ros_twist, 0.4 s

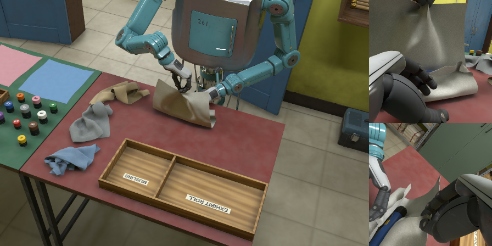R 412 -47 948, 0 0 -100, 7 100 0, 0, tips 16 43 122, 21 57 125, 4 52 122. L 308 -37 794, 11 -83 -55, -96 6 -27, 37, tips 15 -21 124, 21 -73 125, 4 -72 125. Base. Camera 1647 282 2025, -69 -17 -70, -29 95 6

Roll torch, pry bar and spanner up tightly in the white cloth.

right_twist: {linear: {x: 0.000, y: 0.000, z: 0.000}, angular: {x: 0.00, y: 0.00, z: 0.00}}
right_gripper: {position: 0.000}
right_thumb: {thumb_x: 0.000, thumb_y: 0.000, thumb_z: 0.000}
right_index: {index_x: 0.000, index_y: 0.000, index_z: 0.000}
right_middle: {middle_x: 0.000, middle_y: 0.000, middle_z: 0.000}
left_twist: {linear: {x: 0.023, y: -0.001, z: 0.007}, angular: {x: 0.00, y: -0.06, z: 0.00}}
left_gripper: {position: 0.037}
left_thumb: {thumb_x: 0.000, thumb_y: 0.000, thumb_z: 0.000}
left_index: {index_x: 0.000, index_y: 0.000, index_z: 0.000}
left_middle: {middle_x: 0.000, middle_y: 0.000, middle_z: 0.000}
cmd_vel: {linear: {x: 0.000, y: 0.000}, angular: {z: 0.000}}
